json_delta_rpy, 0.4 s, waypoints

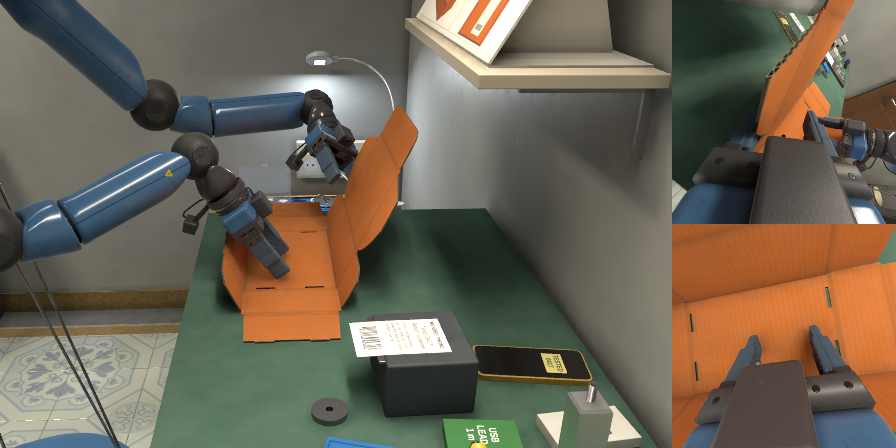R 543 4 20, 58 1 -82, 1 -100 0, 70. L 668 155 102, 23 -89 -40, -74 -43 52, 60. Base. Camera 562 -1061 542, 6 92 -40, 100 -7 1

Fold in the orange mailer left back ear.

{"right": {"position": {"x": 0.1, "y": -1.3, "z": -12.1}, "rotation": {"roll": 0.1, "pitch": 1.1, "yaw": -0.2}, "grip": 0.74}, "left": {"position": {"x": -12.2, "y": 65.9, "z": 27.3}, "rotation": {"roll": -0.5, "pitch": 1.3, "yaw": 2.0}}, "base": {"forward": 0.0, "left": -0.1, "turn_left": 0.0}}
